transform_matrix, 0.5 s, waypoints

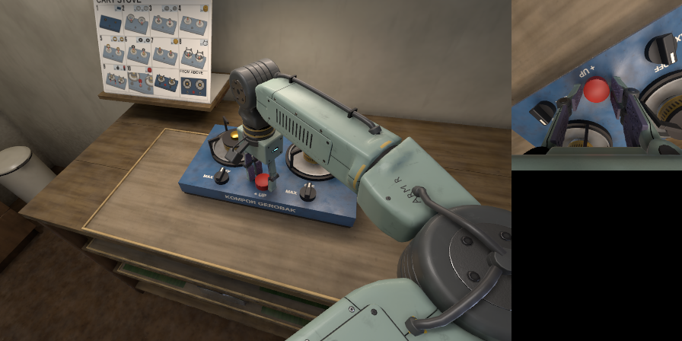R 683 186 97, 0 0 -100, 14 99 0, 48. Base. Camera 390 -68 554, 49 46 -74, 62 -78 -8
matrix: -0.990 0.140 0.000 0.683 0.140 0.990 0.004 0.186 0.001 0.004 -1.000 0.097; gripper: 0.048
base: 0.000 0.000 0.000

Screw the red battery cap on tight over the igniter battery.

matrix: -0.606 -0.796 -0.002 0.682 -0.796 0.606 0.001 0.187 0.001 0.002 -1.000 0.096
